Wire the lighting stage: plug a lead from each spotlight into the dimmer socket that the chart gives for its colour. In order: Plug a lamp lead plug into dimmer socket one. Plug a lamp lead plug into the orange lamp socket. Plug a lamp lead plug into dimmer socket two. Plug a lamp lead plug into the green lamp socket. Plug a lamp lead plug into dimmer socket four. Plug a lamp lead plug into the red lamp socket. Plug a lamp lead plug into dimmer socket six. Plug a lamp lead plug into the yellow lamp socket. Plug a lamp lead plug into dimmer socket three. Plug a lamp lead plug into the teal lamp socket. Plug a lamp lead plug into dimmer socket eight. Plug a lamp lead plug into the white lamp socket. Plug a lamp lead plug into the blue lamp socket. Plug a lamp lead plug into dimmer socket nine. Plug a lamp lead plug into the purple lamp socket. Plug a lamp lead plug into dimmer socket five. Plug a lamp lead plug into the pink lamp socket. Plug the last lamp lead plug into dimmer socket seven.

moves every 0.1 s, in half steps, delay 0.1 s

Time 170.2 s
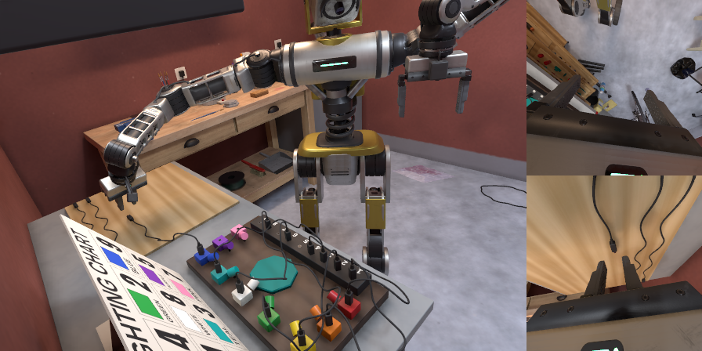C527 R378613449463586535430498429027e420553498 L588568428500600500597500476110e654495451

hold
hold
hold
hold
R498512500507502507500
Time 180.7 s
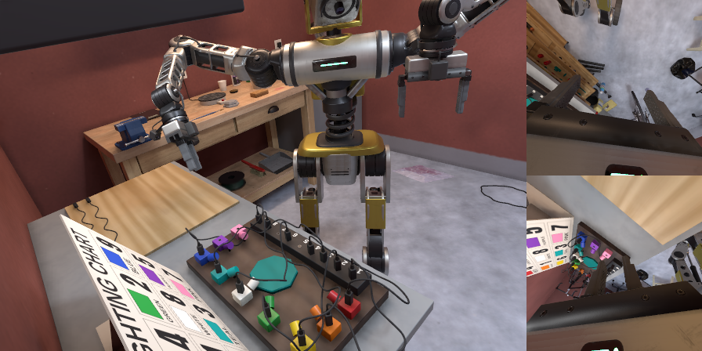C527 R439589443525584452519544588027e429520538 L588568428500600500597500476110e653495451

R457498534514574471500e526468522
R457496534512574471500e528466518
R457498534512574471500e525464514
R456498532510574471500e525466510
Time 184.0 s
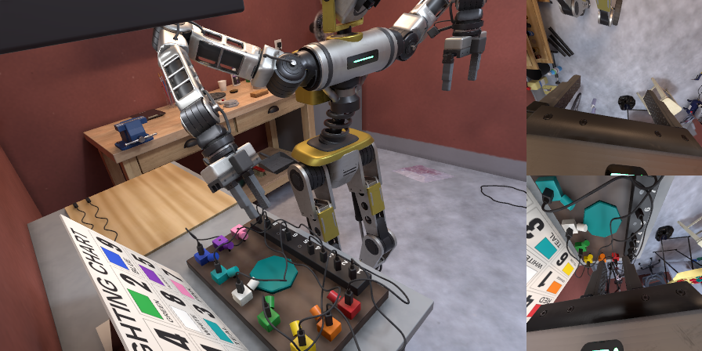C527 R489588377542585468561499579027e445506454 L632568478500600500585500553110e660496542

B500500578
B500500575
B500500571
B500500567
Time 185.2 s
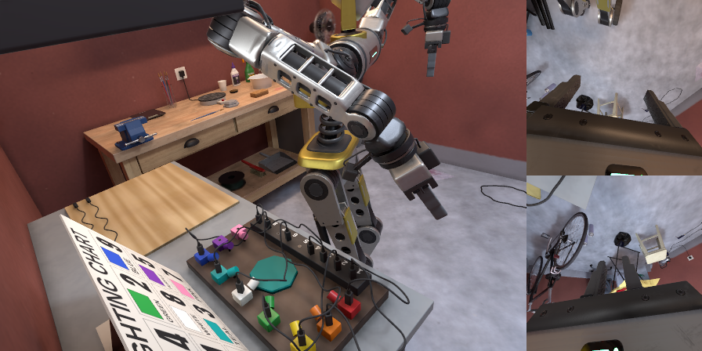C527 R565588364553585495511500599027e487506406 L633568525500600500544500590110e624496594

R498500500 L502500498 B500500508
B496500502
B484500500
R498498500 B469500500
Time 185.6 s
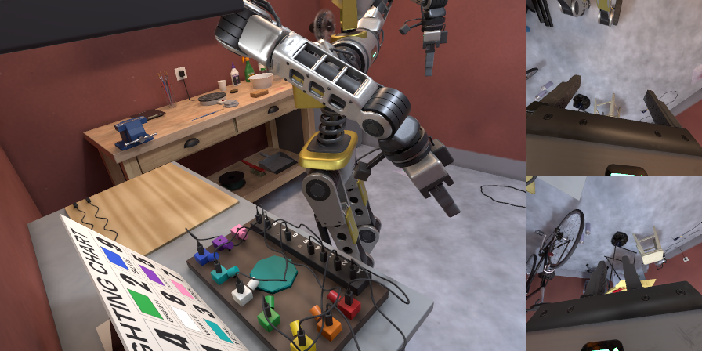C527 R569588365553585496508500600027e489506405 L633568527500600500542500591110e621495596

B455500500
B448500500
B448500500
L500500500 B455500500
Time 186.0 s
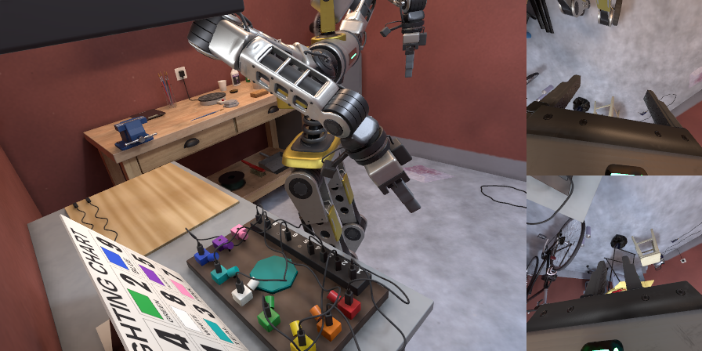C527 R552588372553585496508500600027e473506412 L616568534500600500542500591110e605495603

B466500500
R504502500500500502500 B482500500
B496500497
B502500489
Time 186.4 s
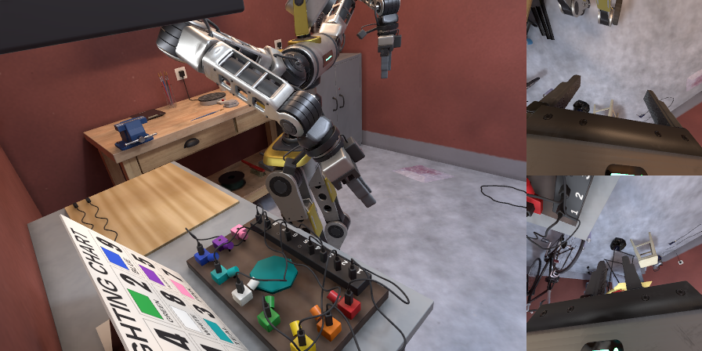C527 R538588379553585496508500600027e459505419 L601568541500600500542500591110e591495609

R502502498 B502500477
B501500466
R494500500 B500500455
L502500498 B499500446
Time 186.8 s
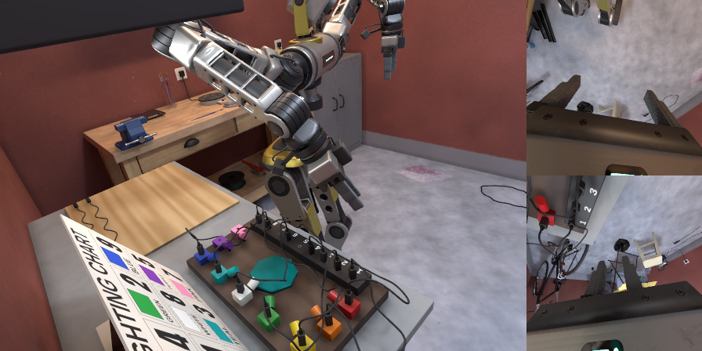C527 R530588377552585493514500599027e454505422 L604568535500600500547500588110e597495605

B499500438
R498498500 B500500432
B500500427
B500500424
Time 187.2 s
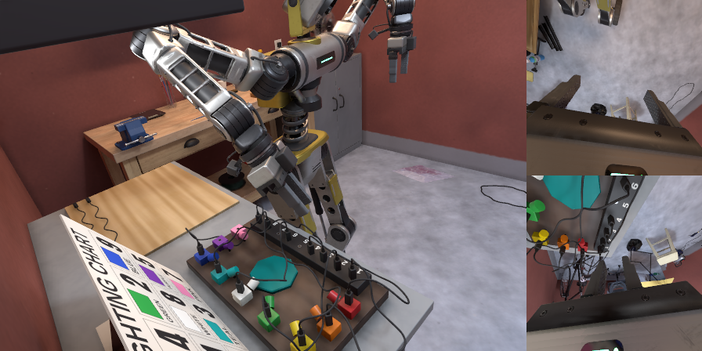C527 R500588378550585482534500594027e433505441 L606568517500600500565500576110e616495584

B500500423
L498500500 B500500423
B500500425
B500500429
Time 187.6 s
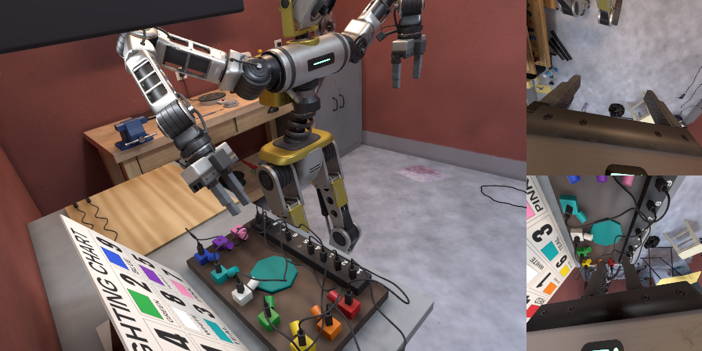C527 R472588386545585472553500585027e421505458 L604568499500600500579500561110e626495566

B500500435
B500500442
B500500450
B500500460
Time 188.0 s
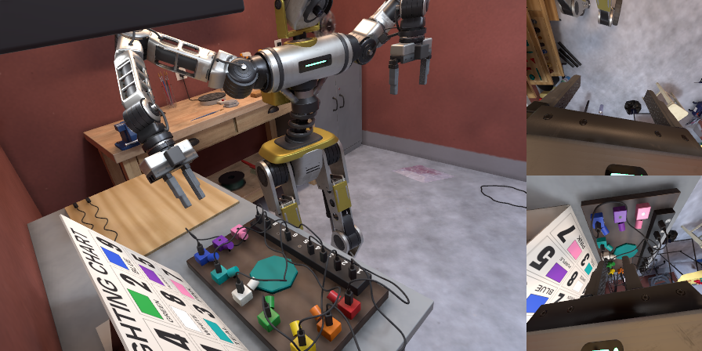C527 R446588398538585464569500572027e411505479 L598568483500600500590500544110e633495543

B500500470
R502500498 B500500481
L502500502
R502502498
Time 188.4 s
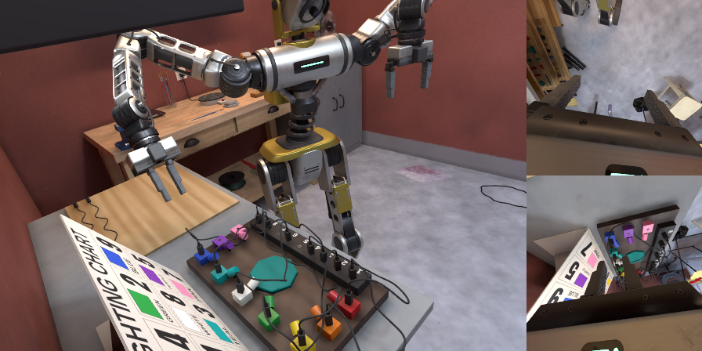C527 R435588406535585460576500565027e408505490 L595568476500600500594500535110e635495532

hold
R500500500
hold
hold
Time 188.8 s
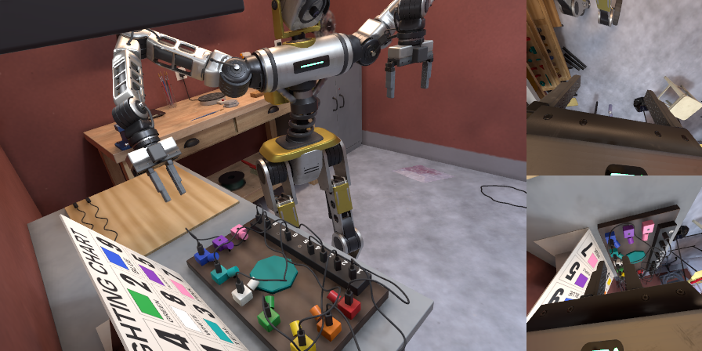C527 R435588406535585460576500565027e407505489 L595568476500600500594500535110e636495533

R490506501
R476516500
R458526499
R440536501
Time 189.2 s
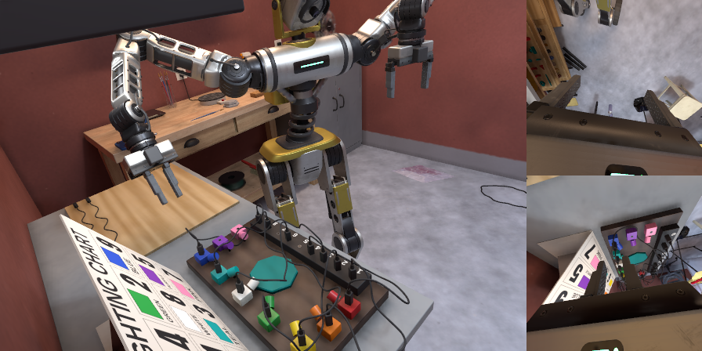C527 R430591406535585460576500565027e406508490 L595568476500600500594500535110e636495533

R432542501
R430544502
R428544500
R428544502
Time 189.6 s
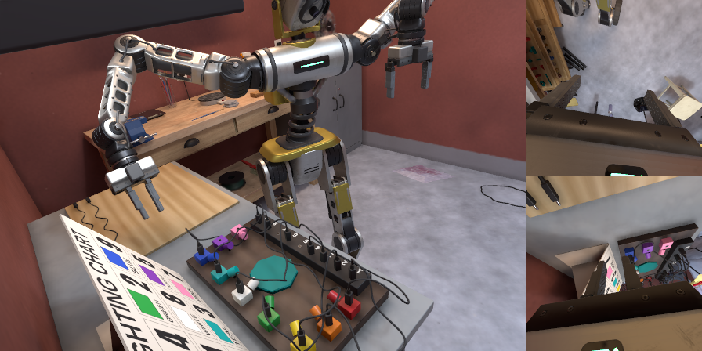C527 R417599406535585460576499565027e403514489 L595568476500600500594500535110e636495533

R428544502e487542493
R428542502
R432542500
R436538501
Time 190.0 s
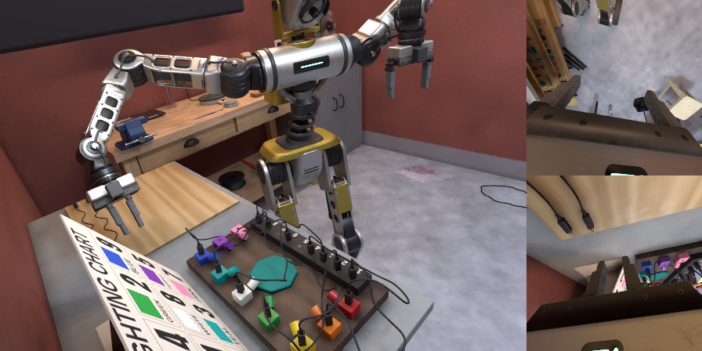C527 R401609407535585460576499566027e401523487 L595568476500600500594500535110e636496533

R452530502
R468518501
R484508499
hold
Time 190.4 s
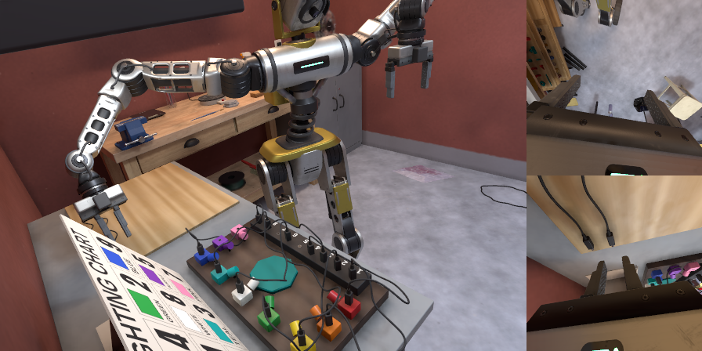C527 R391614407535585460576499565027e399529483 L595568476500600500594500535110e636496533

hold
R500512502490500495500
R500522504481502486500
R498532504478502482500
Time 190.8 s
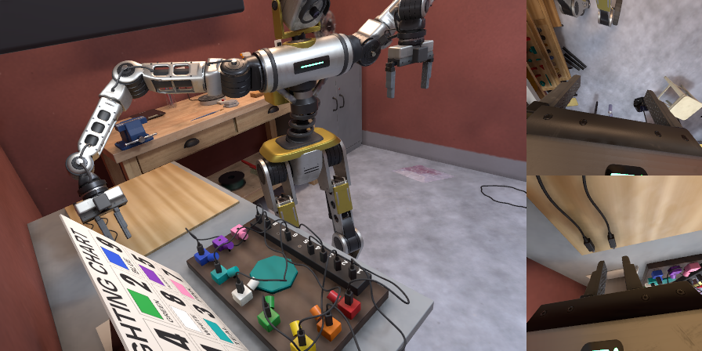C527 R391617407539580454576500565027e399532484 L595568476500600500594500535110e636495533

R500540504478502482500
R502538502485502487500
R500530502e498528496
R500520502
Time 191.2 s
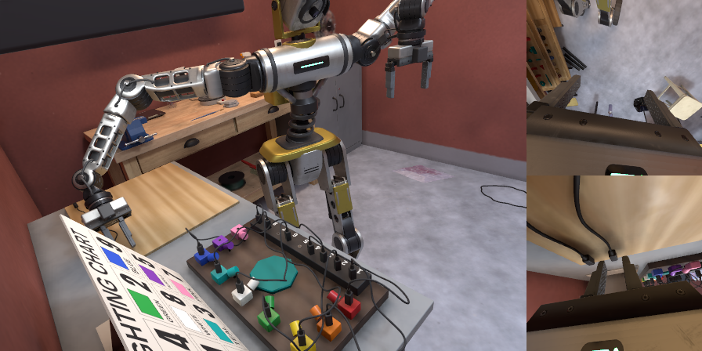C527 R391624408545571446577500564027e398539484 L595568476500600500594500535110e636496533

R500510500
R500504500
hold
hold
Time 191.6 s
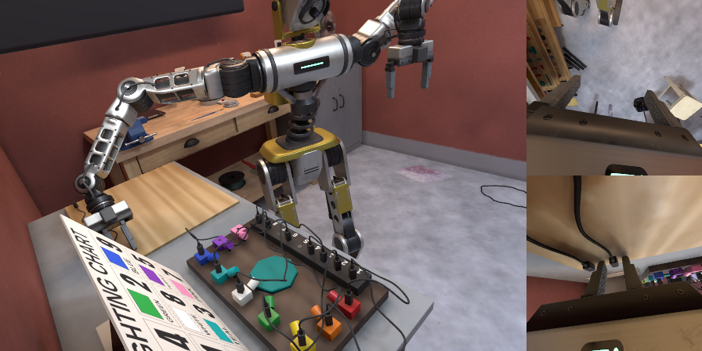C527 R391626408545571446577500564027e398542484 L595568476500600500594500535110e636496533

R500500500500500500472
hold
hold
hold
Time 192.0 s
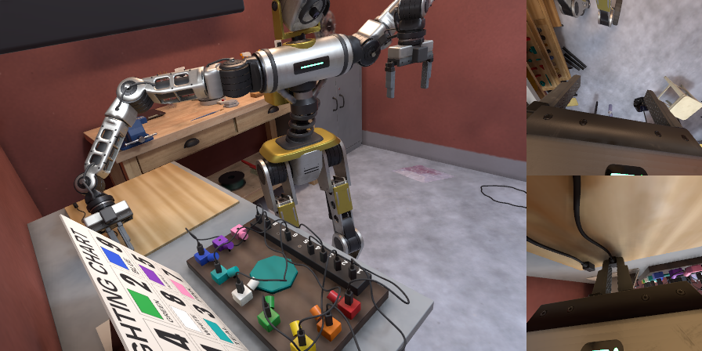C527 R391626408545571446577500564010e398542484 L595568476500600500594500535110e636496533

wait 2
R500488500498496502500
R500474500495490506500
R502460500487478515500
R508454499480464524500
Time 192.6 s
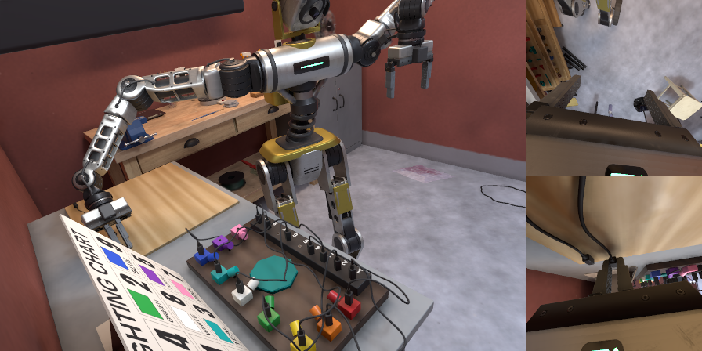C527 R391622408545571446573505568010e398540485 L595568476500600500594500535110e636496533

R516456499472450530500
R522460498467442535500
R528462496465440537500e500504524
R530464496465440537500
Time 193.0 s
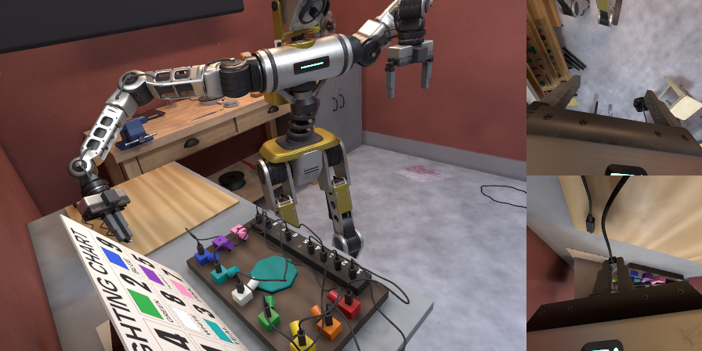C527 R396612407549571449531540586010e399538491 L595568476500600500594500535110e636496533

R532464497463440535500
R532466497463440535500
R532466495463440535500
R532468495463438533500
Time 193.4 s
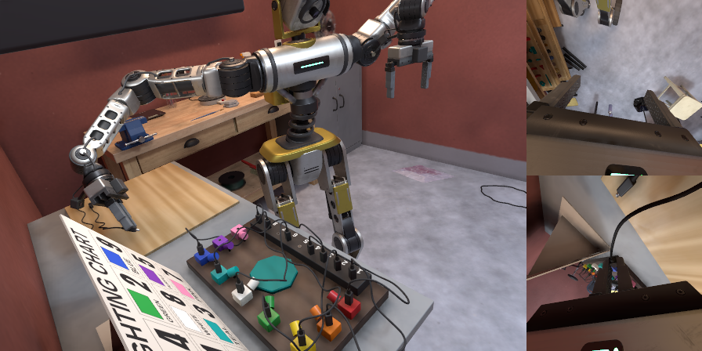C527 R402605407551571452485562577010e399538494 L595568476500600500594500535110e636495533

R536476497463438533500e499516510
R540484497461440533500
R544492496460440531500
R546498496460440531500
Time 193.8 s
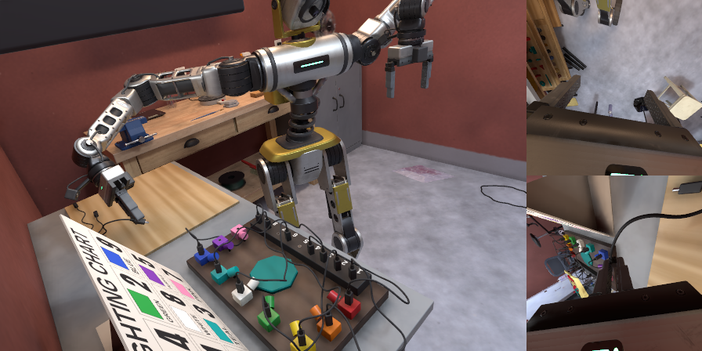C527 R410600406554572456439570539010e399541497 L595568476500600500594500535110e636495533

R546502494458440529500
R546502496458438529500
R548500496458438529500e502526500
R548500496456440528500e502528500
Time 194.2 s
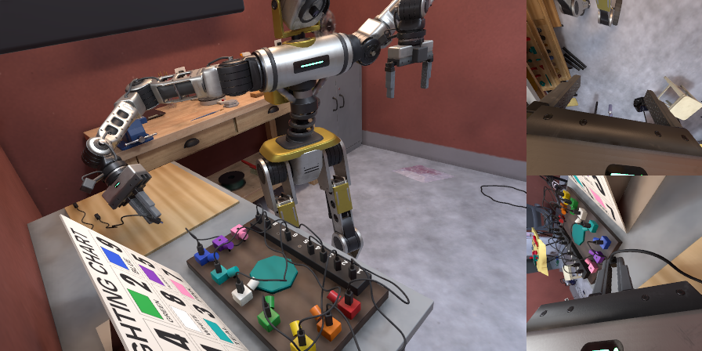C527 R422601405557571460418553477010e399546496 L595568476500600500594500535110e636495532

R546502494456440528500
R546502496456440528500
R548500496456440526500
R548504496460444523500
